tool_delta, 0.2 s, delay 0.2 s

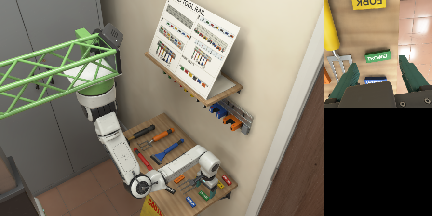R 214 1316 830, 0 100 0, 66 0 -75, 79. Base. Camera 1375, 0 68 74, 100 0 0

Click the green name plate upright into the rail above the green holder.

R500500512499499500495
